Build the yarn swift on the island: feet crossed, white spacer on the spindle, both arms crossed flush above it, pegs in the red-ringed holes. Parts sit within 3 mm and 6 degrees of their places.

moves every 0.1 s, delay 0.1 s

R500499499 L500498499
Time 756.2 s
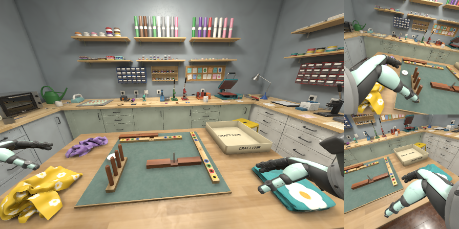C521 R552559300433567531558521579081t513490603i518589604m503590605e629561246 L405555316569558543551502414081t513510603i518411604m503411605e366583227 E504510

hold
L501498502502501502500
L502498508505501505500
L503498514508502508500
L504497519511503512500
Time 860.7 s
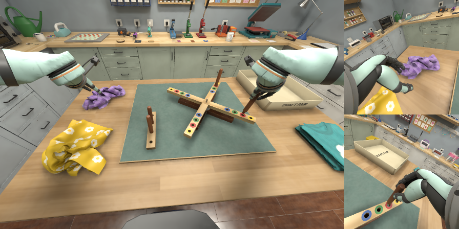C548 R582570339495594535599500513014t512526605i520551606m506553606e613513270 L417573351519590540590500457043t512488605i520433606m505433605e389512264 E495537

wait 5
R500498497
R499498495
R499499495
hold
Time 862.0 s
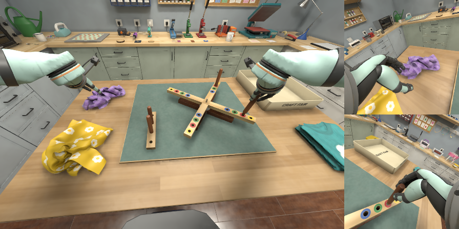C548 R582571337495594535599500513014t512526605i520551606m506553606e614514269 L417573351519590540590500457043t512488605i520433606m505433605e389512264 E495537

R500503499
R500503499
R499505500499500499500
R499506501498500499500
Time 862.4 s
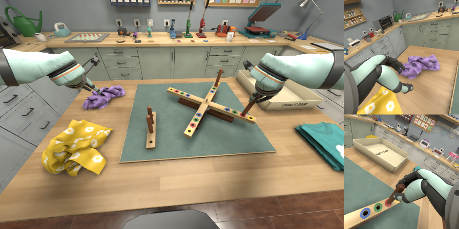C548 R582573337495594535599500513014t512526605i520551606m506553606e614514270 L417573351519590540590500457043t512488605i520433606m505433605e389512264 E495537

R499504501498500499500
R500502501
R500500500499500500500
hold
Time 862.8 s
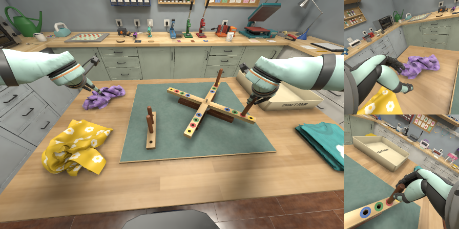C548 R582576338497595532599499513014t512526605i520551606m506553606e612515272 L417573351519590540590500457043t512488605i520433606m505433605e389512264 E495537

hold
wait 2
R499499498
hold
R499498499
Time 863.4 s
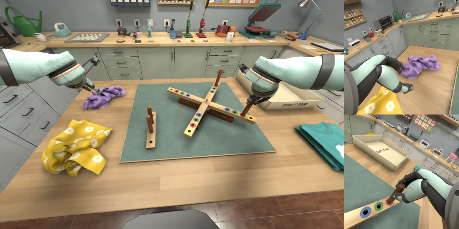C548 R582576338497595532599499513014t512526605i520551606m506553606e612515272 L417573351519590540590500457043t512488605i520433606m505433605e389512264 E495537

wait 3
Rt500501500i500499500
Rt500499500i500501500m500501500
Rt500498500i500502500m500502500
Rt500498500i500502500m500503500
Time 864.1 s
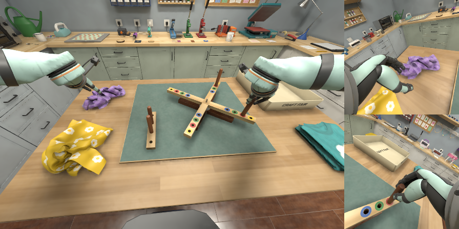C548 R582576338497595532599499513015t512525605i520552606m506553606e612514272 L417573351519590540590500457043t512488605i520433606m505433605e389512264 E495537

Rt500497500i500503500m500503500
Rt500494500i500507500m500506500
hold
hold
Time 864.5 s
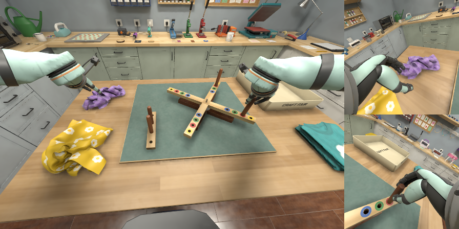C548 R582576338497595532599499513025t512521605i520558606m506558606e612514272 L417573351519590540590500457043t512488605i520433606m505433605e389512264 E495537

hold
Rt501499499
hold
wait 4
R500491499
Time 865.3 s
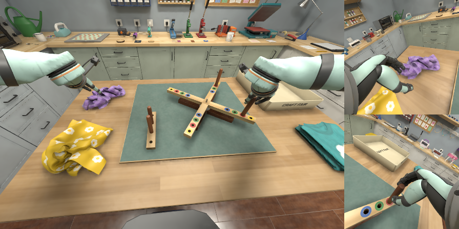C548 R582576338497595532599499513030t513518604i520560606m506561606e612514272 L417573351519590540590500457043t512488605i520433606m505433605e389512264 E495537

R500482499
R500477498
R499475498
R497470499
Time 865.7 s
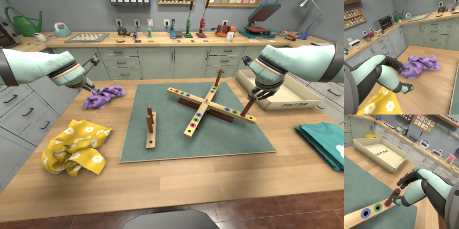C548 R582568338496595532599499513030t513518604i520560606m506561606e612513271 L417573351519590540590500457043t512488605i520433606m505433605e389512264 E495537

R493469499500499500500
R476480498500497500500
R458493497501495500500
R450501497501493500500
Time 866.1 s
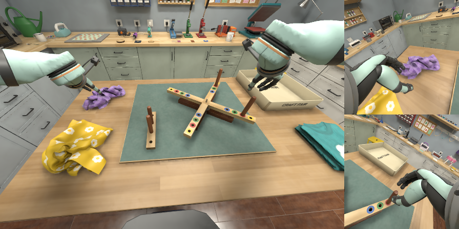C548 R574559338495595532599499516030t513518604i520560606m506561606e609508271 L417573351519590540590500457043t512488605i520433606m505433605e388513264 E495537

R449504496500493500500
R450505496500493500500
R450505496501493501500
R450505496501493501500
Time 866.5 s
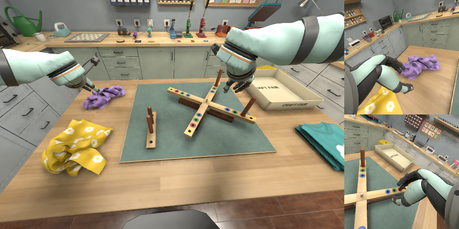C548 R551561337493594532596499527030t513518604i520560606m506561606e597505280 L417573351519590540590500457043t512488605i520433606m505433605e389512264 E495537

R450505496501493501500
R450505497500493501500
R450504497500493501500
R450504497501493501500
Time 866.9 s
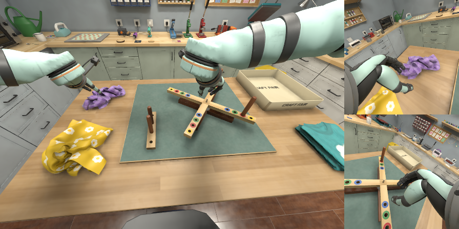C548 R529564335489594531593499536030t513518604i520560606m506561606e581504289 L417573351519590540590500457043t512488605i520433606m505433605e389512264 E495537

R451505496501493501500
R451505496501493501500
R451505497501493501500e461511510
R451504497501493501500
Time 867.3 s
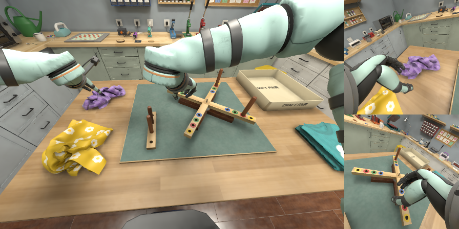C548 R506567334485594531589499546030t513518604i520560606m506561606e563505295 L417573351519590540590500457043t512488605i520433606m505433605e389512264 E495537

R452505497501493501500
R453510497501493502500
R458517497501494501500
R471526498501495501500
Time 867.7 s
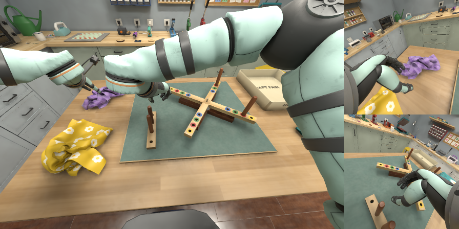C548 R484571333481594530584499554030t513518604i520560606m506561606e545510296 L417573350519590540590500457043t512488605i520433606m505433605e389512264 E495537

R484532499
R494527500
R500518499
R502509499
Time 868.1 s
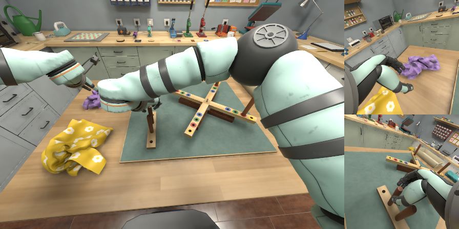C548 R477583332480593530582500557030t513518604i520560606m506561606e536518298 L417573350519590540590500457043t512488605i520433606m505433605e389512264 E495537

R502504499500499500500
R501502499
hold
hold
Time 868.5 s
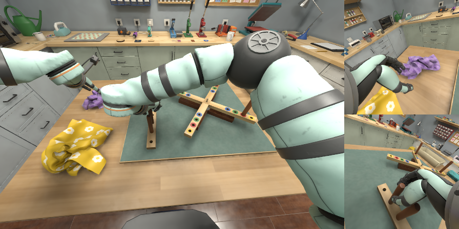C548 R477586332480593530582500558030t513518604i520560606m506561606e536520299 L417573350519590540590500457043t512488605i520433606m505433605e389512264 E495537

hold
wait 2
R503498499e502504502
Re501504502
hold
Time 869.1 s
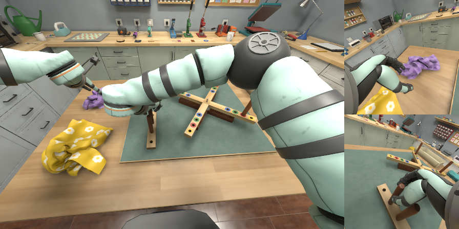C548 R478586333480593530582500558030t513518604i520560606m506561606e536521299 L417573351519590540590500457043t512488605i520433606m505433605e389512264 E495537

hold
hold
R501498499500500501500t500504500i500493499m500494499
R501498498
R501498498t500504501i499494500m500494500
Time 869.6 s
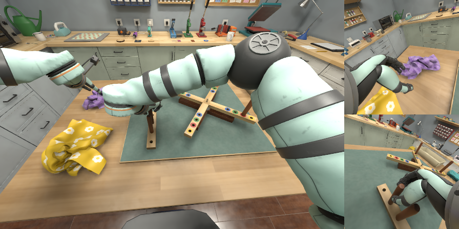C548 R478586333479593530582500558025t513520604i521557605m506558605e537521299 L417573351519590540590500457043t512488605i520433606m505433605e389512264 E495537

Rt500503500i499495500m500495500
Rt500504500i500495500m500495500
Rt500505500i500494500m500495500
Rt499502500i500497500m500495500
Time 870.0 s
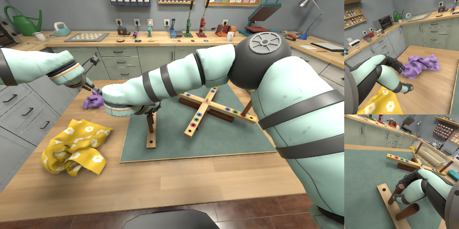C548 R478586332479593529582500558015t513524605i520551606m506551605e537521299 L417573351519590540590500457043t512488605i520433606m505433605e389512264 E495537

Ri500499499m500499499
Rt500502499
hold
hold
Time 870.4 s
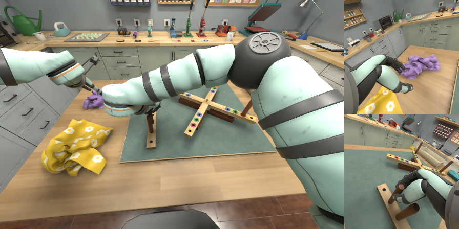C548 R478586332479593529582500558014t513524605i520550605m506550605e537521299 L417573351519590540590500457043t512488605i520433606m505433605e389512264 E495537

hold
R501490499
R501480499
R502472500
R504469503
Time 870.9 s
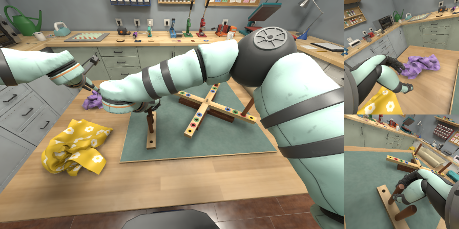C548 R477582332479593529582500558014t513524604i520550605m506551605e537518298 L417573351519590540590500457043t512488605i520433606m505433605e389512264 E495537

R511474515
R520481530
R524488537500501501500
R526493539e519510508
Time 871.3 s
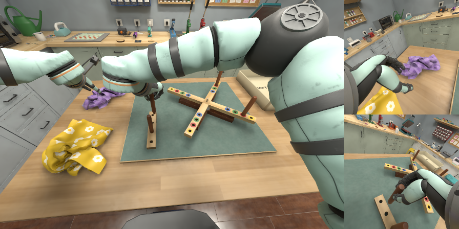C548 R482571340479593529582500558014t513524604i520550605m506551605e542513298 L417573351519590540590500457043t512488605i520433606m505433605e389512264 E495537

R526494538
R525493538
R525492538
R525493538500500500500
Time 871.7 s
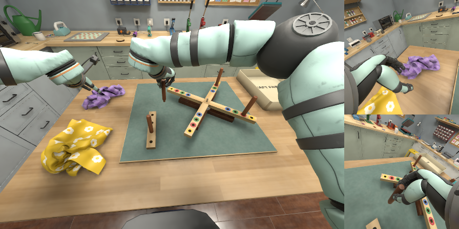C548 R492569357478593529582501557014t513524604i520550605m506551605e549516300 L417573350519590540590500457043t512488605i520433606m505433605e389512263 E495537

R525494538
R525494537
R522497532501501501500
R517502525
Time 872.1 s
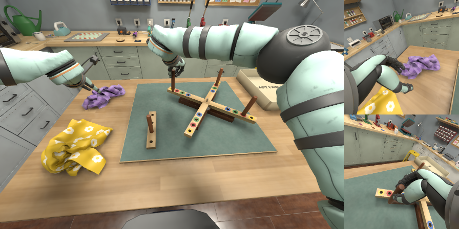C548 R503566375479594528582502557014t513524604i520550605m506551605e552520301 L417573350519590540590500457043t512488605i520433606m505433605e389512263 E495537

R510505514
R504507504
R501504499
hold
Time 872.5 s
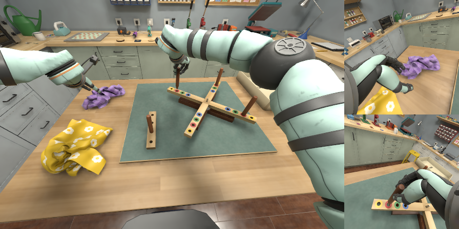C548 R508569382478593529583502556014t513524604i520550605m506551605e551524303 L417573350519590540590500457043t512488605i520433606m505433605e389512263 E495537

hold
hold
hold
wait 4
R501499497
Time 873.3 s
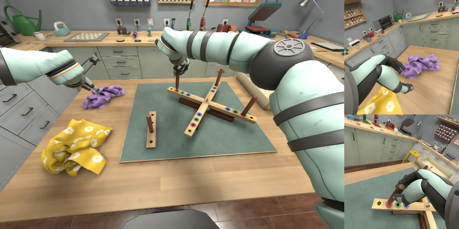C548 R508569382478593529583502556014t513524604i520550605m506551605e551524303 L417573350519590540590500457043t512488605i520433606m505433605e389512263 E495537

R501500496
R501501497
R501503498
R501503499
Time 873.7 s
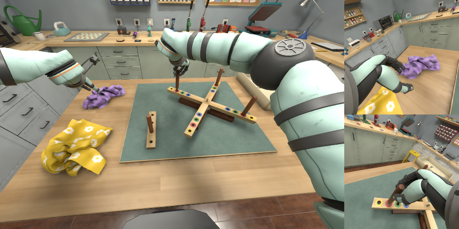C548 R507570382478593529583502556014t513524604i520550605m506551605e552524303 L417573350519590540590500457043t512488605i520433606m505433605e389512263 E495537

R501503499
R502503498
R502503498
R501504500499500500500
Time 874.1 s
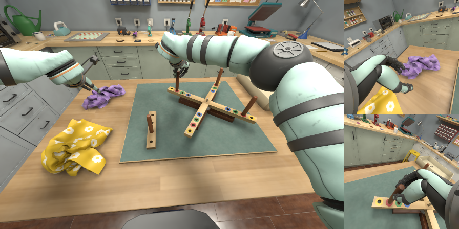C548 R508572382478593529583502556014t513524604i520550605m506551605e552525303 L417573350519590540590500457043t512488605i520433606m505433605e389512263 E495537

R501506501497500500500
R501505501
R502503500499500501500
hold
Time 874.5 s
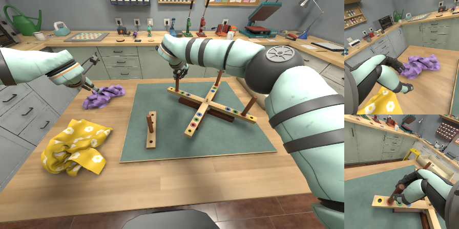C548 R507575382478594526583504556014t513524604i520550605m506551605e550527304 L417573350519590540590500457043t512488605i520433606m505433605e389512263 E495537

hold
hold
hold
Rt500501500m499500500
Rt500499500i500501500m500501500
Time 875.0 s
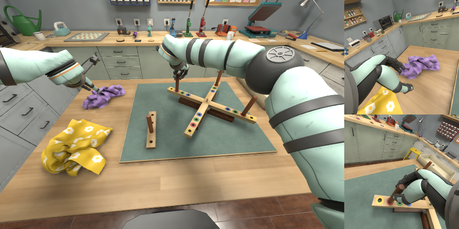C548 R508575382478594526583504556014t513524604i520550605m506551605e551527304 L417573350519590540590500457043t512488605i520433606m505433605e389512263 E495537

Rt500498500i500502500m500502500
Rt500498500i500503500m501502500
Rt500497500i500504500m500503500
Rt500495500i500508500m500507500
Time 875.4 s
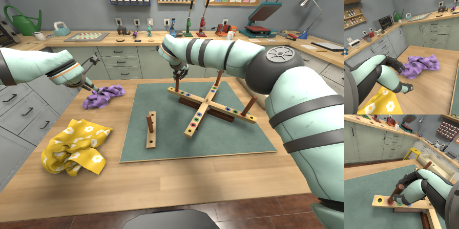C548 R508575382478594526583504556018t513522605i520552605m506553605e551527304 L417573350519590540590500457043t512488605i520433606m505433605e389512263 E495537

Rt500497500m500507500
Rm500505500
hold
hold
hold
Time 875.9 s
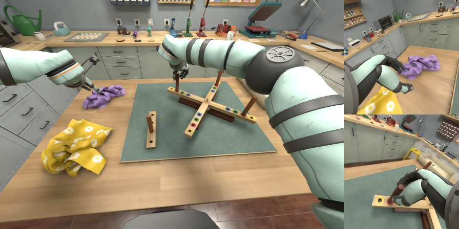C548 R508575382478594526583504556029t512518605i520560605m506560605e551527304 L417573350519590540590500457043t512488605i520433606m505433605e389512263 E495537

hold
R501490499
R501482499
R501477498
R501475498
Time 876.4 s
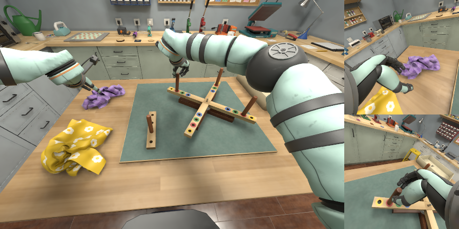C548 R508571382478594526583504556029t512518605i520560605m506560605e550525303 L417573350519590540590500457043t512488605i520433606m505433605e389512263 E495537

R501471497
R499469494i500501500
R492480479
R485493462500500499500
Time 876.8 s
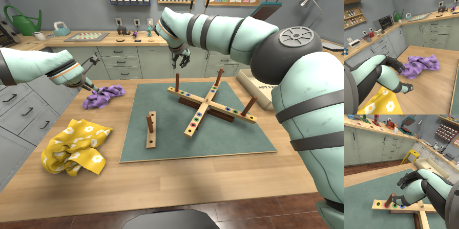C548 R506559380477594526583504556029t512518605i521560605m506560605e549519301 L417573350519590540590500457043t512488605i520433606m505433605e389512263 E495537

R481502455501499499500e508490497
R480507453
R480509452
R479509452500500499500
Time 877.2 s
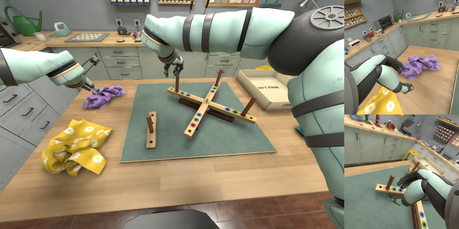C548 R498561361478594527582503557030t512518605i521561605m506560605e553514299 L417573351519590540590500457043t512488605i520433606m505433605e389512264 E495537

R479508453
R479509453
R479509452500499500500
R480509452
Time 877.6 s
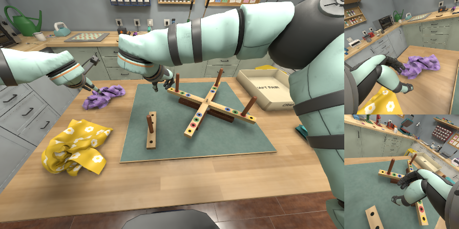C548 R488565341479594528582501557030t512518605i521561605m506560605e549510297 L417573351519590540590500457043t512488605i520433606m505433605e389512264 E495537

R480514455500500499500e478504498
R482521459500500499500e477511501
R488529471
R493533482
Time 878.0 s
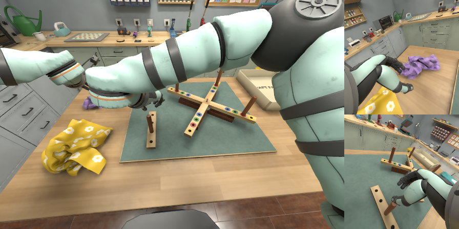C548 R480573323480594529582500558030t512518605i521561605m506560605e541510296 L417573351519590540590500457043t512488605i520433606m505433605e389512264 E495537

R498527492
R501519497
R501511498
R501504499
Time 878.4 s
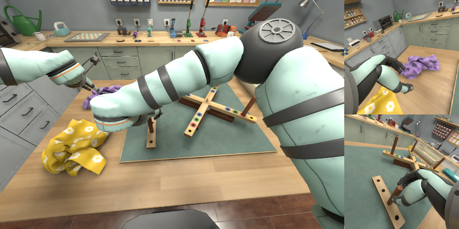C548 R479584320480594529582500558030t512518605i521561605m506560605e536517297 L417573351519590540590500457043t512488605i520433606m505433605e389512264 E495537

R501501499
R501500499
hold
hold
Rt500505500i499496500m499495500
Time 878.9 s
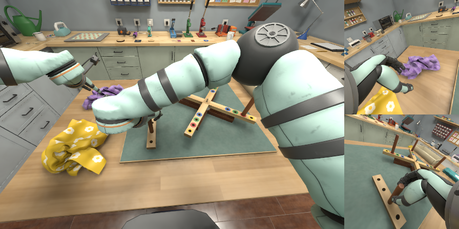C548 R479586320480594529582500558030t512518605i521561605m506560605e536518298 L417573351519590540590500457043t512488605i520433606m505433605e389512264 E495537

R501499499
Rt500505500i500496500m500495500
Rt500505500i500496500m500495500
Rt500504500i500496500m500496500
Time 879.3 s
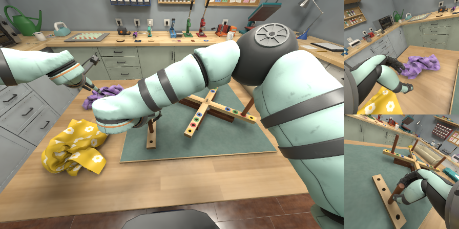C548 R479586320480594529582500558020t513523605i520556605m505555605e536518298 L417573351519590540590500457043t512488605i520433606m505433605e389512264 E495537

Rt500504500i500496500m500495500
Rt500505500i500496500m500495500
Rt500501500i500501500m500499500
Rt500502499i500501500
Rm500501499
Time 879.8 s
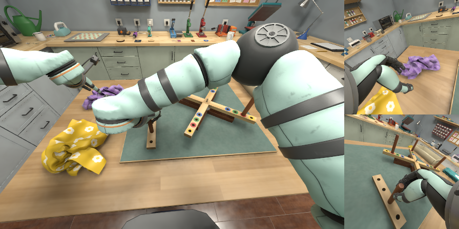C548 R479586320480594529582500558014t513526605i520553605m505551606e536518298 L417573351519590540590500457043t512488605i520433606m505433605e389512264 E495537

hold
hold
Rt500501500m500499500
R501497499
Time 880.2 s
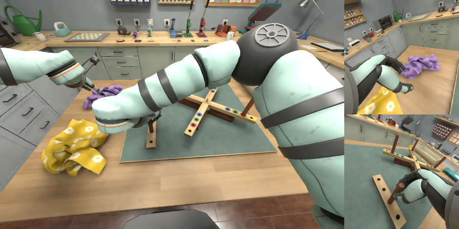C548 R479586320480594528582500558014t513526604i520554605m505552605e536518298 L417573351519590540590500457043t512488605i520433606m505433605e389512264 E495537

R501490499
R502482499
R502475499
R505471499
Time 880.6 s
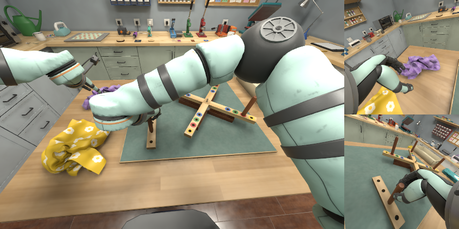C548 R479582320480594529582500558015t513526605i520554605m505552605e537515297 L417573350519590540590500457043t512488605i520433606m505433605e389512264 E495537

R518473500
R533479500e532488501
R542486501501501500500e539492502
R545491501
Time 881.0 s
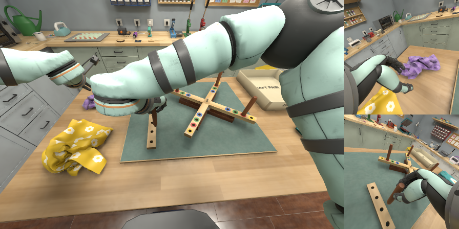C548 R486571320480594529582500558015t513526605i520554605m505552605e546508296 L417573351519590540590500457043t512488605i520433606m505433605e390512264 E495537

R545493501
R544493501
R545493501500501499500
R544494501
